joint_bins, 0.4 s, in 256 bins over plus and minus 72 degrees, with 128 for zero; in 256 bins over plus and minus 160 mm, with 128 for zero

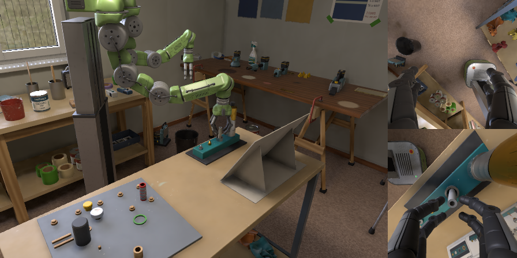R joints -4 13 32 60 131 134 134, 569 -164 115, 0 0 -100, 100 0 0, 26, tips 18 -21 147, 18 21 147, -18 20 146, -18 -21 147. L joints 38 -12 79 50 109 161 161, 416 457 232, 0 0 -100, 0 -100 0, 126, tips 18 74 147, 18 -74 147, -18 -74 147, -18 74 147. Torso joints 809. Base. Camera 360 -1446 751, 5 90 -44, 100 -4 2

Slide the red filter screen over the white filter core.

133 122 141 129 118 143 113 73 129 124 128 128 132 128 128 132 128 128 124 128 128 128 128 128 128 128 128 255 128 128 128 128 128 128 128 128 128 128 128 128 128 128 128 128
